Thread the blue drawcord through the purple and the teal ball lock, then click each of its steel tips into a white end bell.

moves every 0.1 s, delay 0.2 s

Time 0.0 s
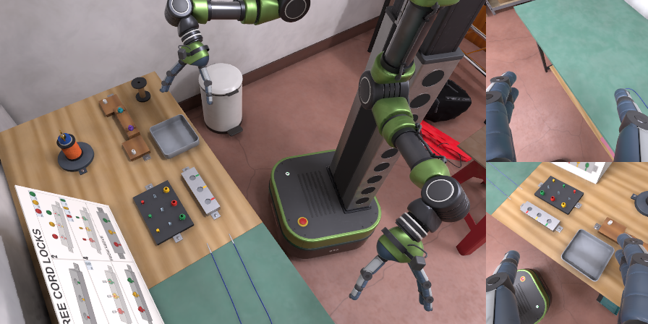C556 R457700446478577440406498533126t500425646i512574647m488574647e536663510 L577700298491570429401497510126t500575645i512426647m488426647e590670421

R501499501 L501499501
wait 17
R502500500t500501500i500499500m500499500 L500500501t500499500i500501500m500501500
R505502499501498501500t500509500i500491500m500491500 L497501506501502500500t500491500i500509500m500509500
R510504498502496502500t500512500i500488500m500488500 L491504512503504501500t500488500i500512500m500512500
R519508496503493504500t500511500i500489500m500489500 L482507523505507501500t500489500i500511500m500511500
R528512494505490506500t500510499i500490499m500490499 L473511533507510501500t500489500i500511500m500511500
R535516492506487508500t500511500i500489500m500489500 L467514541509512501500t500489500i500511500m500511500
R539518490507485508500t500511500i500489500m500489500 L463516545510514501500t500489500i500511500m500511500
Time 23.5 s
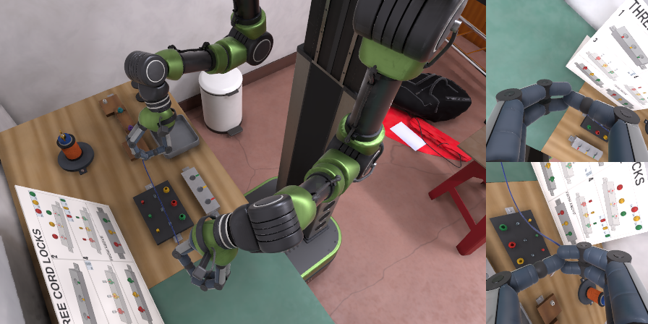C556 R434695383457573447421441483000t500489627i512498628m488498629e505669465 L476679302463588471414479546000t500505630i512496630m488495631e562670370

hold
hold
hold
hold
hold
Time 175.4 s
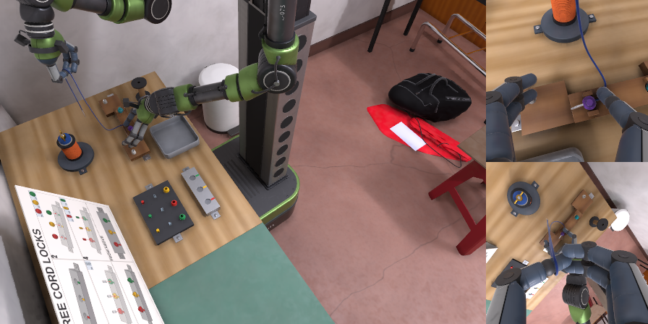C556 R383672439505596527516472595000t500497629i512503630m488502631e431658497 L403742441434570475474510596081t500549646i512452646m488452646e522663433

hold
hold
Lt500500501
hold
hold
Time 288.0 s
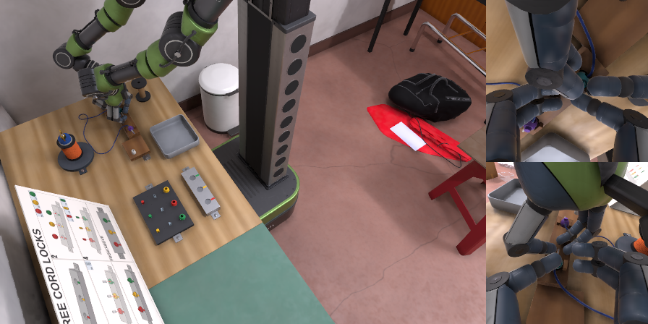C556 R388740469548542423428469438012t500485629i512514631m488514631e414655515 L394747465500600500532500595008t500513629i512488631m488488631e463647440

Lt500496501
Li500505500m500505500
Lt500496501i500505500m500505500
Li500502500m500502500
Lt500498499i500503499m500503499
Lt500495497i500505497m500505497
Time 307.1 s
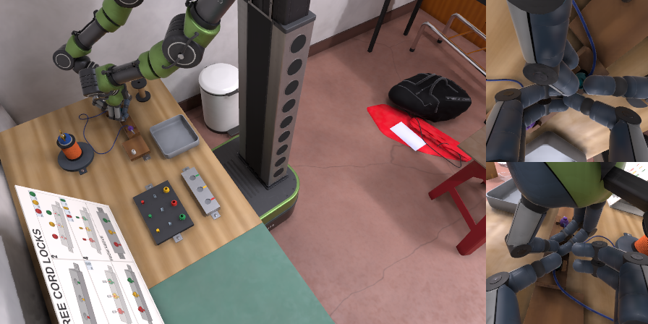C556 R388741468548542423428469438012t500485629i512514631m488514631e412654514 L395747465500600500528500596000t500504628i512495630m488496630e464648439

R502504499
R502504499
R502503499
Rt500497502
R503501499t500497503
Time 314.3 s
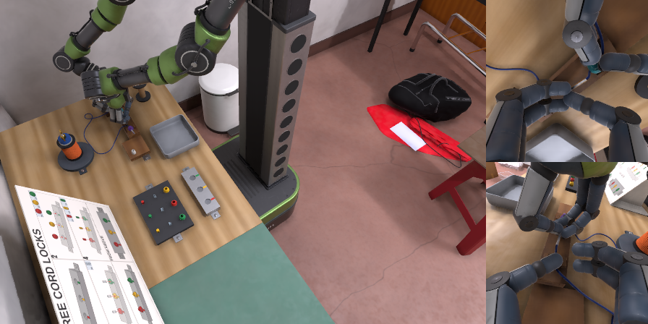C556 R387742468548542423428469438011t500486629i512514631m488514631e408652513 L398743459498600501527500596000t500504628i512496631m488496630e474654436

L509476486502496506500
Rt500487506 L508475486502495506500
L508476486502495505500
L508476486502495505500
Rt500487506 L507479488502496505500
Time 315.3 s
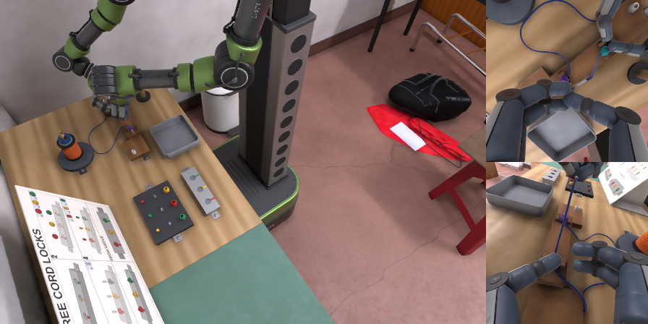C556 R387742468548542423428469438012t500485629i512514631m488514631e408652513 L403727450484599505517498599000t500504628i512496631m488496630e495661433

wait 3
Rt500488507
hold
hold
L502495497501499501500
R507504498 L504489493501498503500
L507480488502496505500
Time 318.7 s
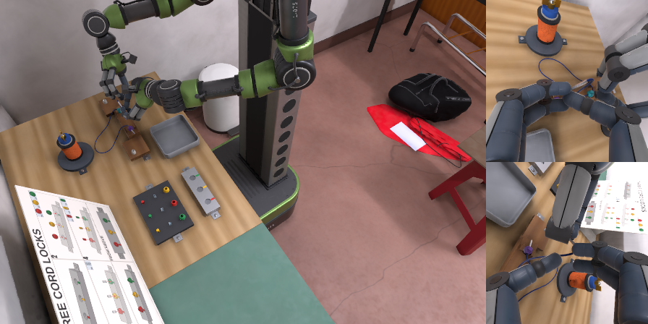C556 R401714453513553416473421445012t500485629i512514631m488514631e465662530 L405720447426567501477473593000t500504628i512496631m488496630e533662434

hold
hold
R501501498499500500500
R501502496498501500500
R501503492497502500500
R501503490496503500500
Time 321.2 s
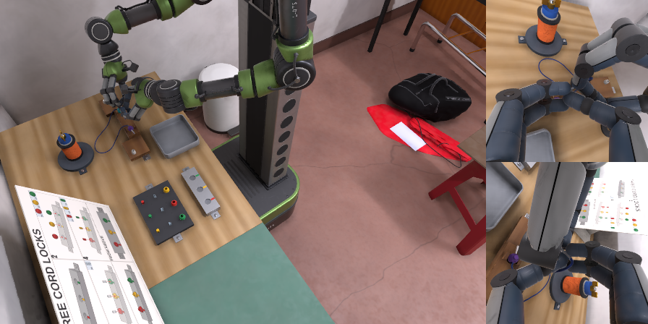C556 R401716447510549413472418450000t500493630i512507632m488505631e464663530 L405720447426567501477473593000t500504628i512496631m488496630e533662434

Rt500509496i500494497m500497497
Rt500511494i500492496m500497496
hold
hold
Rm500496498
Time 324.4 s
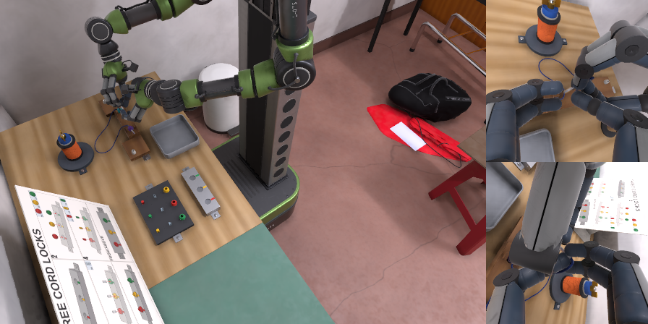C556 R401716447510549413472418450000t500495629i512506631m488502629e464663530 L405720447426567501477473593010t500514629i512487631m488487630e533662434

L511500495t500501500
L511499495t500499500
L508499497
hold
hold
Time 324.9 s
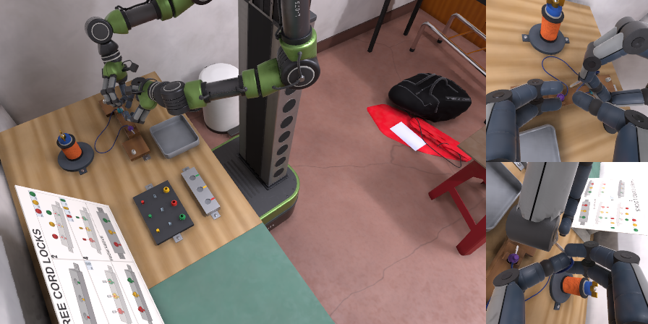C556 R401716447510549413472418450000t500495629i512506631m488502629e464663530 L408720445426567501477473593010t500514629i512487631m488487630e536662435

hold
R501500502500498501500 L501500501
R501500504500495503500 L500501502
R501501508501490507500 L500502503
R500502510501486510500 L499503504
R500503512502483512500 L499504505
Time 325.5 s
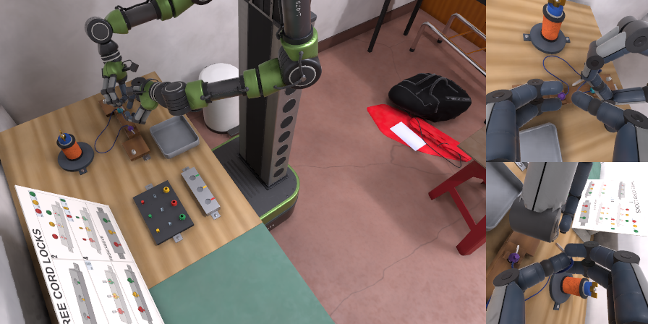C556 R401716447512549414475417450000t500495629i512506631m488502629e464663530 L408720445426567501477473593010t500514629i512487631m488487630e536662435

R499503513502481513500 L498504505
R499504514502480514500 L498504505
R498504514502480514500 L498504506
R497504514502480514500 L498504506
R496504513502480514500i500493496m500496498 L498504506
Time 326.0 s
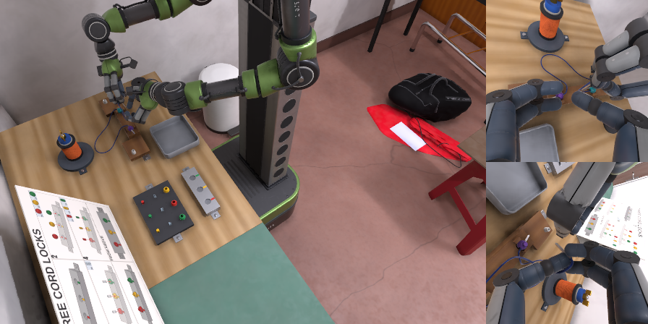C556 R401718452524554419503417445000t500495629i512506631m488502629e463663529 L407722447426567501477473593010t500514629i512487631m488487630e535662434

R496504513502480514500i500494496m500497498 L498504505
R496504513502480514500 L498504506
R496504513502480514500 L499505506
R497504513502480514500 L499505505
R496504513502480514500 L499505505
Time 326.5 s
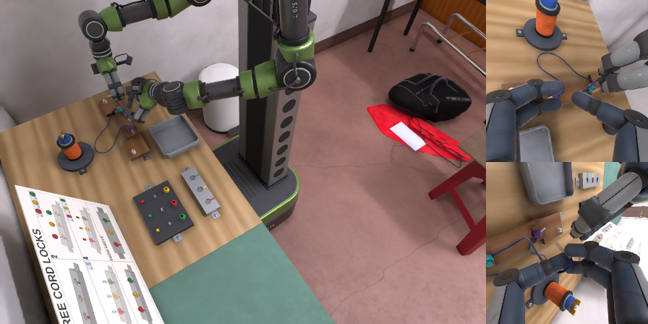C556 R399720458535562429535422449000t500495629i512506631m488502629e462663528 L406724449426567501477473593010t500514629i512487631m488487630e533662434

R497504513502481514500 L498504506
R496504513502481514500 L498504506
R497504513502480514500 L498504506
R496504513502480514500 L498504505
R496504514502480514500 L499504505
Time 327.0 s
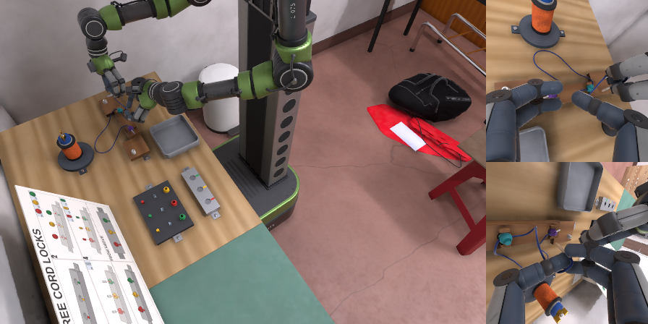C556 R397722464540572443566434463000t500495629i512506631m488502629e463663529 L405726452426567501477473593010t500514629i512487631m488487630e531662433

R495505517502483512500 L499504506
R493507521501486510500 L499504506
R487510526501490507500 L498504506
R481513530 L498504505
R474514532 L498505505
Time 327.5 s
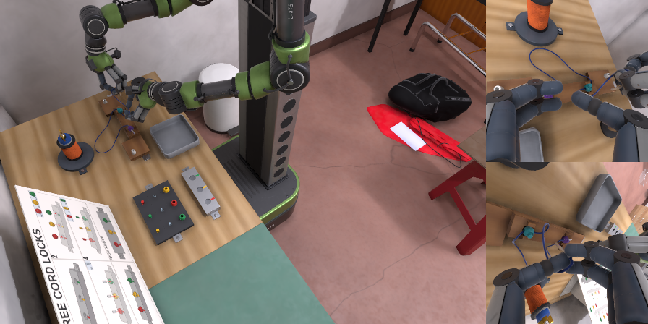C556 R395725471540579454582446479000t500495629i512506631m488502629e464663529 L404728454426567501477473593010t500514629i512487631m488487630e529663433

R469515531500499501500 L498505505
R466517525 L498504506
R465519517 L499504505
R468522507 L499503504
R472523500 L500502503
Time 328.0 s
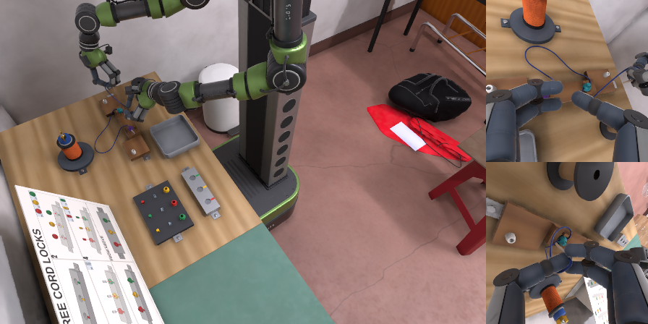C556 R381732483540580455583448482000t500495629i512506631m488502629e456664524 L403730456426567501477473593010t500514629i512487631m488487630e527663432

R481521496
R490516496
R497509498
hold
hold
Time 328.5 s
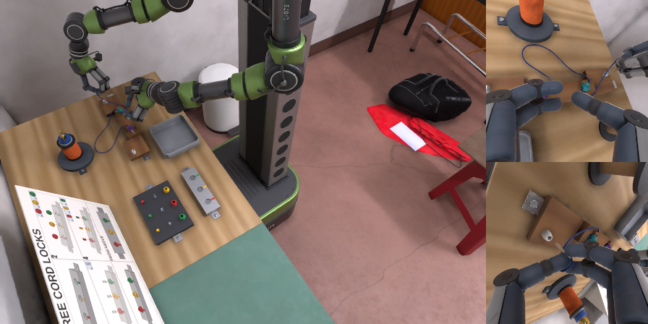C556 R373740483540580456583448482000t500495629i512506631m488502629e447663522 L402731457426567501477473593010t500514629i512487631m488487630e527663432

hold
hold
R500500500
R500502500
R501504500
R501505499
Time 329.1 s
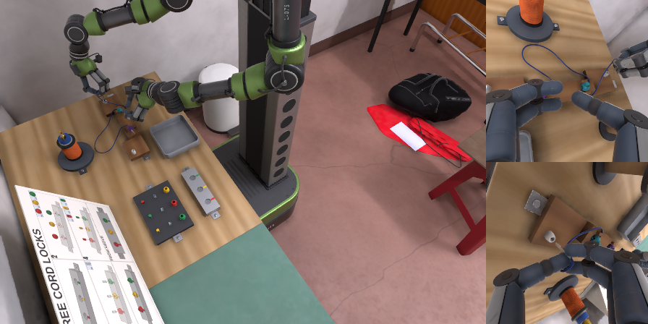C556 R373741482540580456584448482000t500495629i512506631m488502629e446663522 L403731457426567501477473593010t500514629i512487631m488487630e527663432

R501506499
R501507500
R501507500
R501507501
R501506501
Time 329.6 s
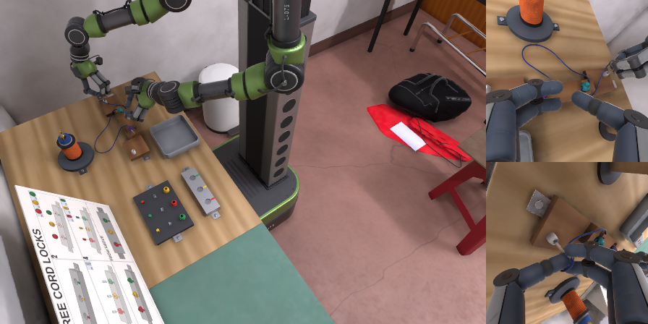C556 R373744482540580456584448482000t500495629i512506631m488502629e445663522 L403731457426567501477473593010t500514629i512487631m488487630e527663432

R501506501
R501505500
R501504500
R501503500
R501502500
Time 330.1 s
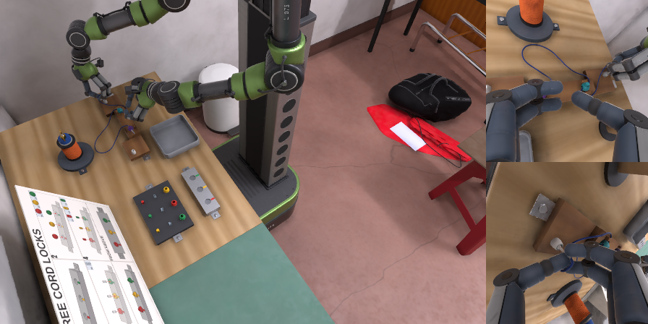C556 R373746482540580456584448482000t500495629i512506631m488502629e445663522 L403731457426567501477473593010t500514629i512487631m488487630e527663432

R501502500
R501503500
R501503500t500507495i500492496m500495497
R501503500t500508494i500491495
R501504500t500509494i500490495m500493496
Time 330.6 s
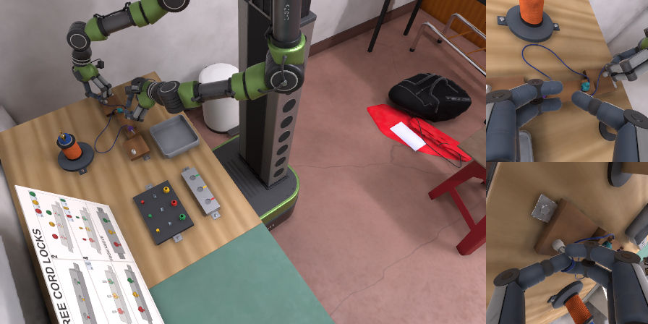C556 R373747482540580456584448482000t500496628i512506631m488502629e444663521 L403731457426567501477473593010t500514629i512487631m488487630e527663432

Rt500510493i500489494m500492496
R502503501t500511492i500488493m500491495
R502503501
R501499500
hold
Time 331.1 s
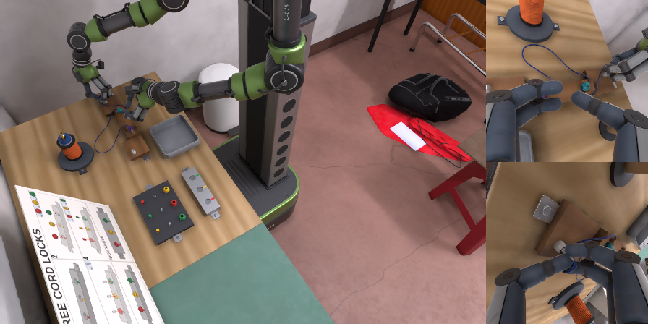C556 R372748482540580456584448482000t500498626i512506630m488501629e444663521 L403731457426567501477473593010t500514629i512487631m488487630e527663432

hold
hold
hold
R501500500
Rt500508495i500489494m500494496
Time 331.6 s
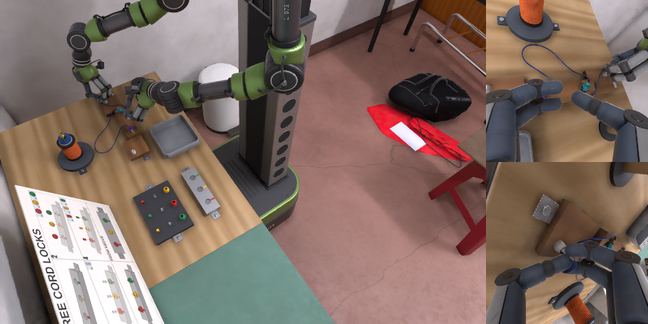C556 R372748482540580456584448482000t500498626i512506631m488501629e444663521 L402731457426567501477473593010t500514629i512487631m488487630e527663432

R500498500t500504498i500492496m500497498
R500497500
Rt500506496i500491495m500495497
Rt500504498i500493497m500497499
hold
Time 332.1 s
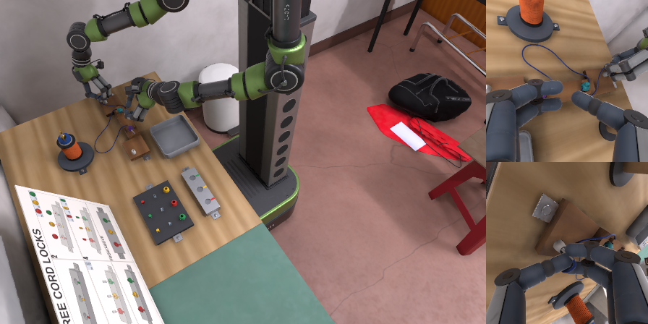C556 R372747482540580456584448482000t500497627i512506631m488502629e444663521 L403731457426567501477473593010t500514629i512487631m488487630e527663432

hold
Ri500493496 Li500501499m500501500
R501500500t500503497i500495496m500498498 L501500499500501499500
Rt500497500i500500498m500504500 L502500498499501499500i500501500
R501501500t500490501i500506499m500510501 L502500497498503497500
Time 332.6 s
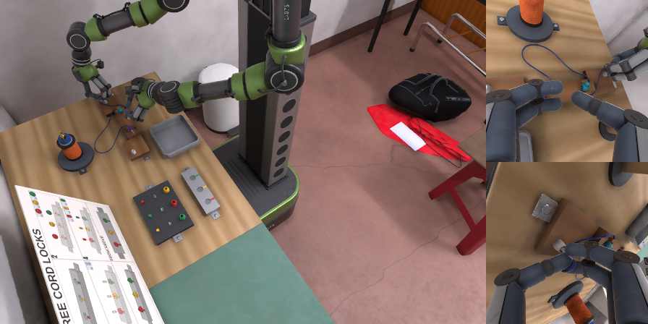C556 R372747482540580456584448482000t500496628i512506632m488502629e444663521 L403731457426568501477473593010t500514629i512487630m488488630e527663432

R501501500t500489502i500507499m500511501 L503500496498504496500
Rt500489502i500508500 L503501494497505495500
Ri500504500 L503502493497506494500
R502498502t500498500 L503502493497506494500
R503496505 L503501493497506494500
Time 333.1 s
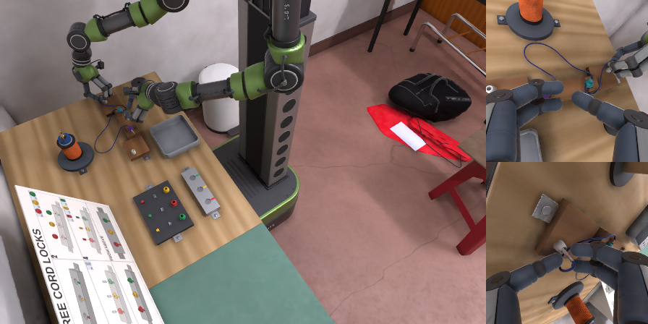C556 R372748482540580456584448482012t500484630i512514631m488513630e444663521 L404731455430571503481477595009t500514629i512488631m488488630e526663433

R505493509 L503501493497506494500
R507489513t500501500 L504501493497506494500
R508481514 L504501493496506494500
R508475513500501499500 L504502493496506494500
R508472507501503496500 L503502493496506494500
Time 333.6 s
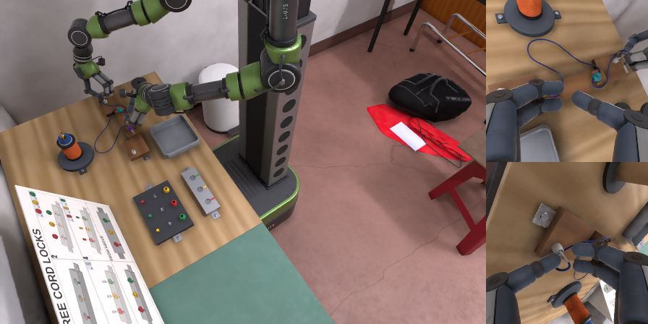C556 R374744486540580456584448482012t500484629i512514631m488514630e448664522 L405732452437577506488483598009t500514629i512488631m488488630e524663434

R508474501502506492500 L503502493497506493500
R508479494504510488500 L503501493497506493500
R509485488505513485500 L503501493497506493500
R510489485505515484500 L504502494497506494500
R511490484505515483500 L503501493496506494500
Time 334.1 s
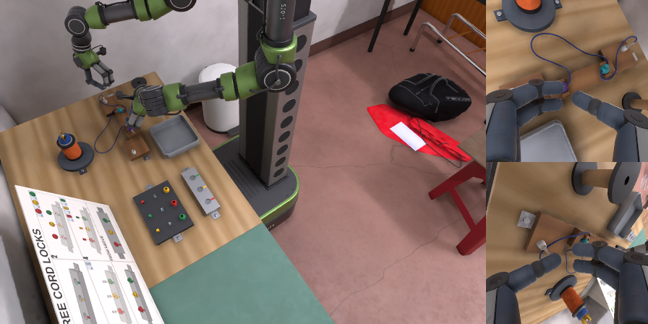C556 R378734485545576454573439469012t500485629i512514631m488514630e449664523 L406733449446584507496489599009t500514629i512488631m488488630e520664434

R511491484505515482500 L504501493497505494500
R511491484505515482500 L504501493497505494500
R511491484505516482500 L504502494497506494500
R511491483505516482500 L503502494496506494500
R510492483505516482500 L503502493496506494500
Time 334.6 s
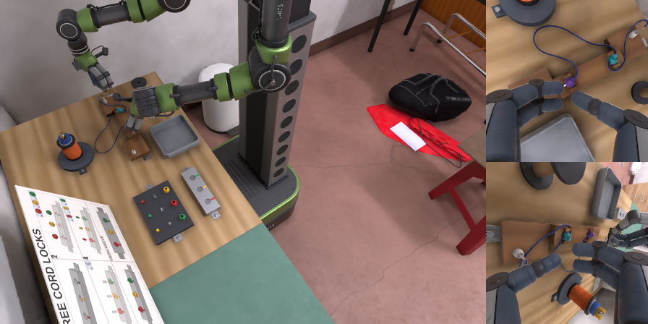C556 R382731479552569449549427452012t500485629i512514631m488514630e444663521 L407734446453588508503493600009t500514629i512488631m488488630e516664433

R511495483505515482500 L503502493497506494500
R511498483505515482500 L503501493497506493500
R511501483505515482500 L503501493497506493500
R511504483505516482500 L504501493496506494500
R511505483506516483500 L503501493496506494500
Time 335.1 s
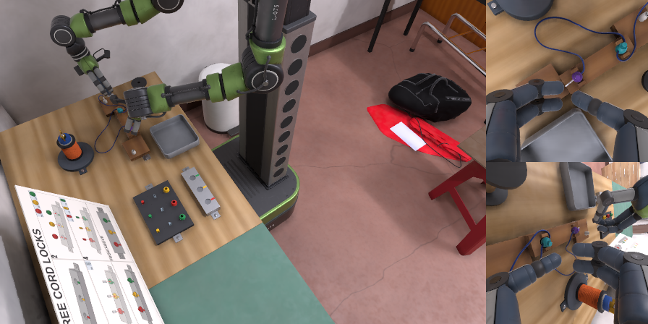C556 R386729472556559441517423439012t500485629i512514631m488514630e438663519 L409735443462592507511497599009t500514629i512488631m488488630e511663433

R512506483506516482500 L503501494497506494500
R512506483505516482500 L503502495497506494500
R511506483505516482500 L502503496497506494500
R511506483505515483500 L501504498496506494500
R511506482505515483500 L500505501497506493500
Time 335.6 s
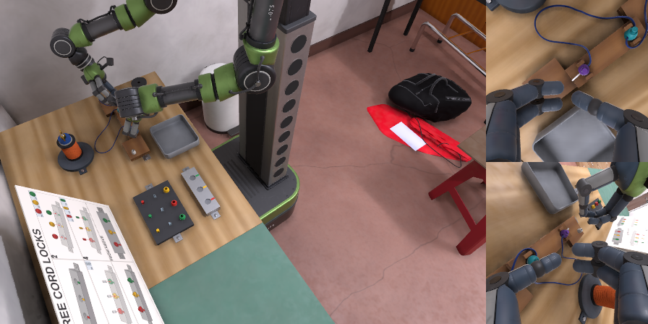C556 R391732463555549432479429432012t500485629i512514631m488514630e434662517 L410737441471596506520500598009t500514629i512488631m488488630e506663432

R512506482505515483500 L499505502497506494500
R512506483505516482500 L499505503497506494500
R511507484505516482500 L498505504497506494500
R510509487505515483500 L499506504497506494500
R509511489505514484500 L498505503497505494500
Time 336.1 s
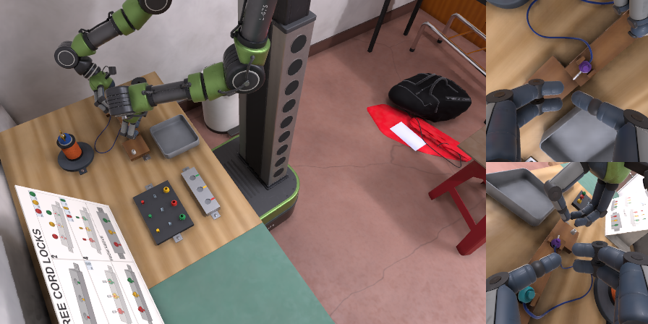C556 R395734457550542424450442435012t500485629i512514631m488514630e430661515 L409739441480598503528502596009t500514629i512488631m488488630e499662431

R506510492504512487500 L499504502497504496500
R504508495503509491500 L499502502498503497500
L501502501
hold
hold
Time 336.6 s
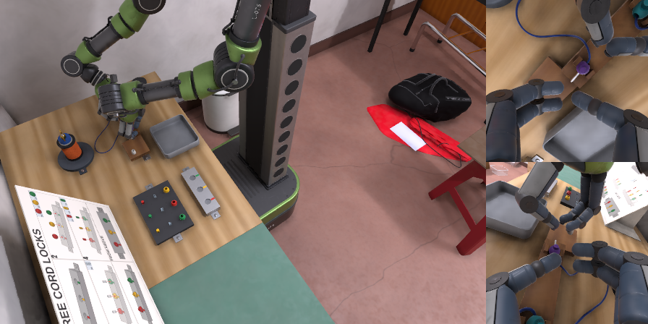C556 R397738453545538419432456442012t500485629i512514631m488514630e426659513 L408741442486599501534504594009t500514629i512488631m488488630e493661432

hold
R503500498501500499500 L500502502500498498500
R505500495503500497500 L499505503500496494500
R508501491506500495500 L498510506500494491500
R510501487508500494500 L497513506499493489500
R509502487508500494500 L497513506499494491500
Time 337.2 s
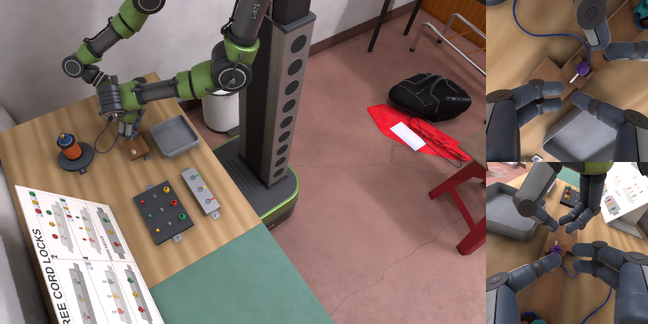C556 R398739452545539420430459441012t500485629i512514631m488514630e425659512 L408742443490599501531502595009t500514629i512488631m488488630e490660432

R509503489 L499511504
R506503493503500497500 L501508502
R505502496 L501506501
hold
L501502500500500500500
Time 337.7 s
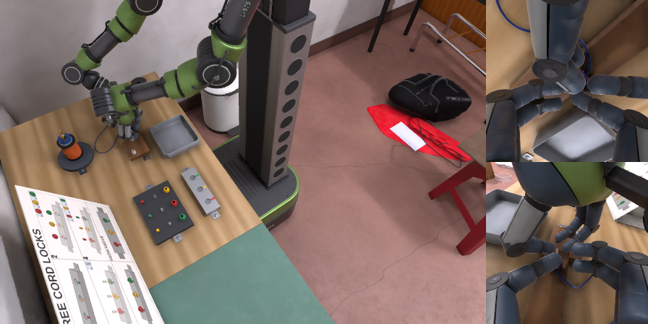C556 R401740448548542423428469438012t500485629i512514631m488514630e423658509 L407747445500600500526500597009t500514629i512488631m488488630e483657432

R501500500
hold
hold
Lt500501502
Lt500496501i500505500m500505500
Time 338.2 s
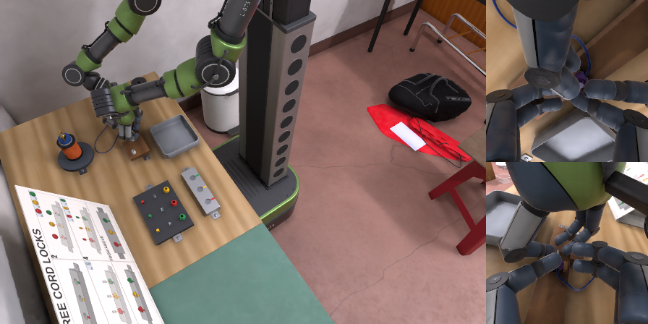C556 R401740448548542423428469438012t500485629i512514631m488514630e423658509 L407747445500600500526500597008t500513628i512488631m488488630e482657432

hold
Lt500496501i500505500m500505500
Lt500496501i500505500m500505500
Lt500496501
Lt500499500i500502499m500501499
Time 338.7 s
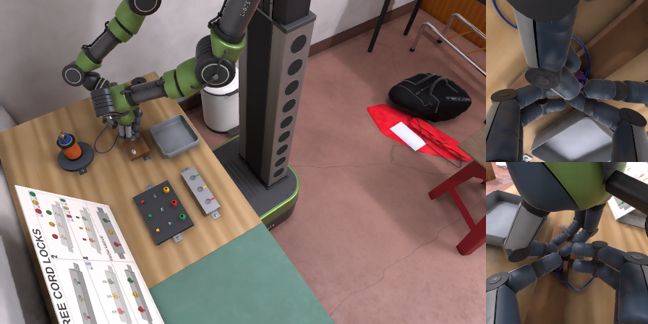C556 R401740448548542423428469438012t500485629i512514631m488514630e423658509 L407747445500600500526500597000t500507629i512494631m488494631e482657432

Lt500496498i500505498m500504498
hold
Lt500498499i500503499m500503499
Lt500499500
hold
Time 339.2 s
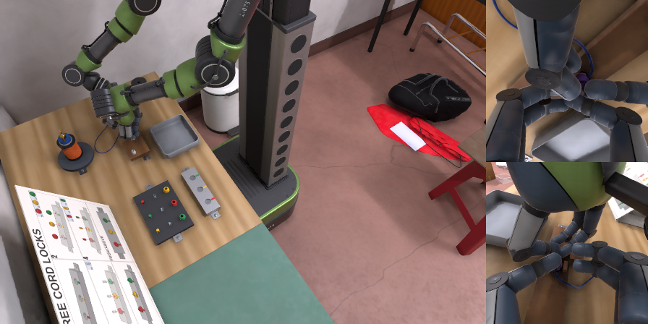C556 R401740448548542423428469438012t500485629i512514631m488514630e423658509 L407748445500600500526500597000t500505628i512497630m488496630e482657432

hold
hold
L501500500
L501499500
L501497500
L501497499
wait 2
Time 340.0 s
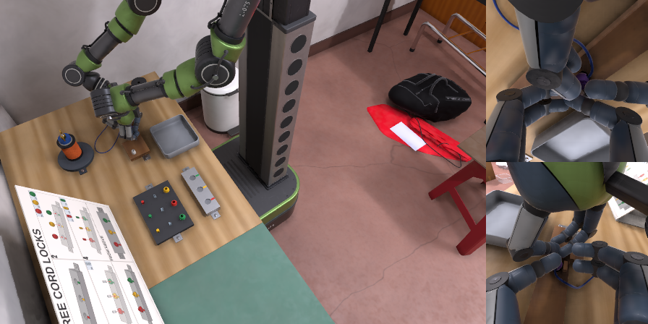C556 R401740448548542423428469438012t500485629i512514631m488514630e423658509 L407747445500600500526500597000t500505628i512496630m488496630e482657432

hold
R502500500 L501499500
R503501499
R504502498
R503503498
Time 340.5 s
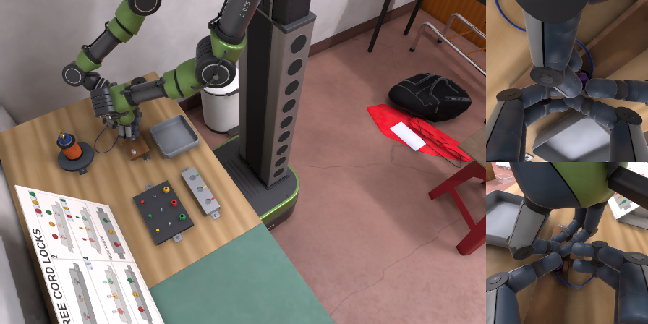C556 R401741448548542423428469438012t500485629i512514631m488514630e423658509 L407747445500600500526500597000t500505628i512496631m488496630e482657432

R503504498 L501499500
R502505498
L501499500
R502504498
L501499499
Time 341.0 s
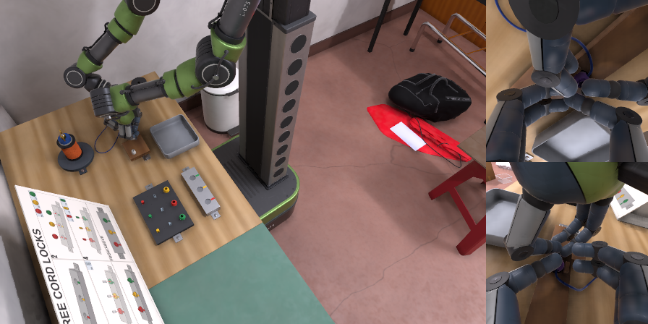C556 R402742447548542423428469438011t500486629i512514631m488514630e422657508 L407747445500600500526500597000t500505628i512496631m488496630e482657432

L502499497
Rt500498502 L504499495t500498499
R501502499500500501500t500497503 L505499494
L505499495
Rt500496503 L504499496
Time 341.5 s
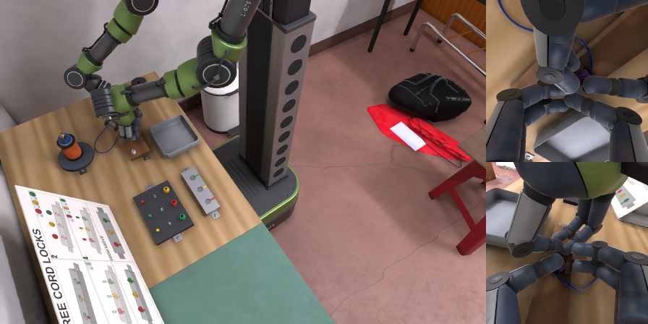C556 R402742447548542423428470438010t500487628i512514631m488514630e421657508 L408747444500600500526500597000t500505628i512496631m488496630e483658431

hold
Rt500495503
Rt500495504
Rt500494504
hold
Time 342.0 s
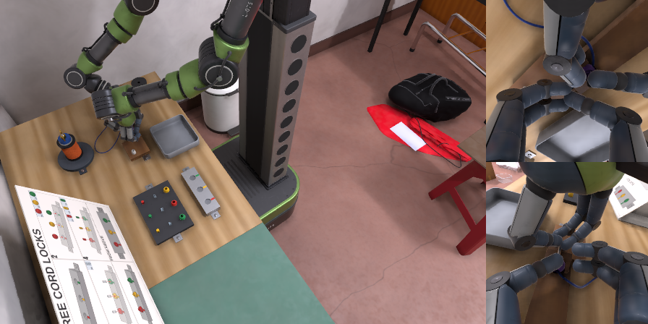C556 R402742447548542423428469438010t500487629i512514631m488514630e421657508 L409747443500600500526500597000t500505628i512496631m488496630e484658431

Rt500494504
L502499498
Rt500494504 L503499496
Rt500493504 L505496493501499501500
L507490489501498503500
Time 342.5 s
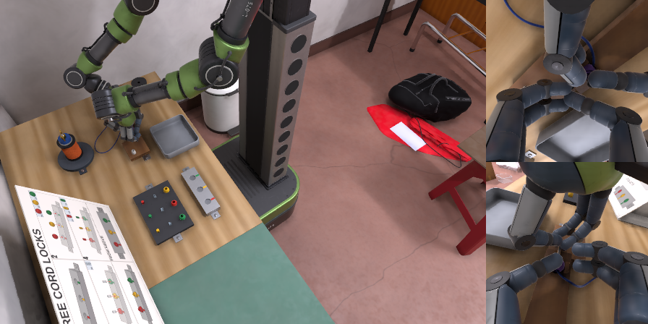C556 R402742447548542423428469438011t500486629i512514631m488514630e421657508 L409746442500600500526500597000t500505628i512496631m488496630e484658431

L508483487502496505500
L508476486503495507500
Rt500494503 L507471486503494509500
L507468486503493510500
Rt500498501 L508467486503492510500
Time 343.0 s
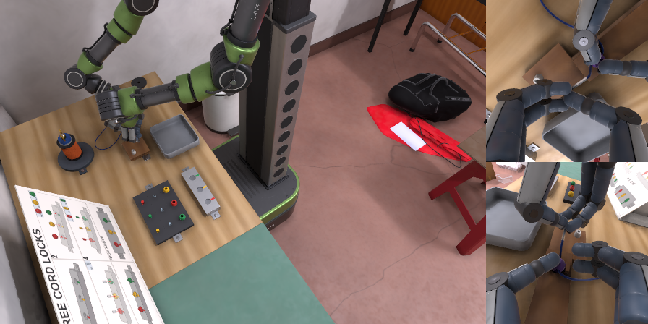C556 R402742447548542423428470438015t500482631i512514631m488514630e421657508 L412738437490600503520499598000t500505628i512496631m488496630e495661430

Rt500499501 L507467486504492510500
L507467486504492510500
Rt500500501 L506467486504492511500
R500500500t500501500 L506470487503492511500
R500497499 L506474489503492511500
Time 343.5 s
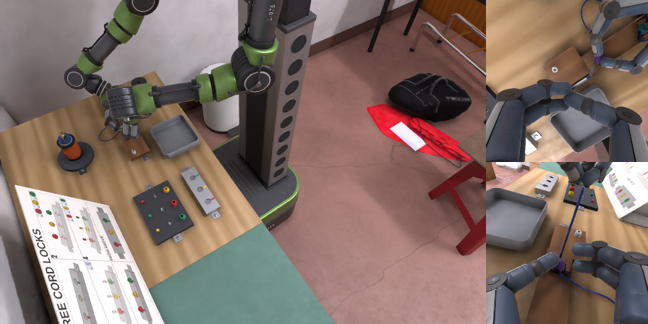C556 R402742447548542423428470438015t500482631i512514631m488514630e421657508 L414724431475597506508496600000t500505628i512496631m488496630e508663431

R499491500t500501499 L504484494504491513500
R498485502500500502500t500501499 L503495500505490515500
R498480504499500505500t500502499 L501505504506488516500
R500476504498499511500 L501510507506487517500
R502474504496499516500 L500513508506487518500
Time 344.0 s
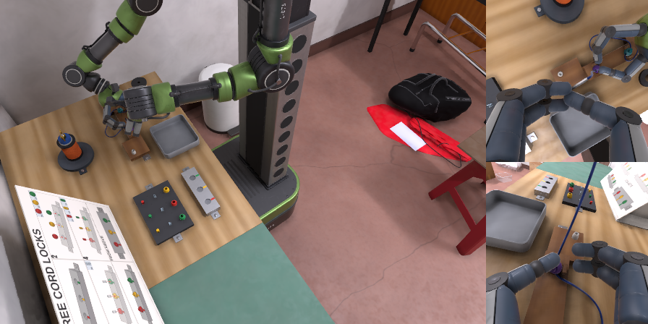C556 R401739447547543423429468438013t500484630i512514631m488514630e426659510 L414720429458590507497490599000t500505628i512496631m488496630e520664435

R504474503495499520500 L500514508506487518500
R506475501495499522500 L500514508506487519500
R507477498495499523500 L499514508506487518500
R509480494495499524500 L499513507505488516500
R512484490495499524500 L499510506504490513500
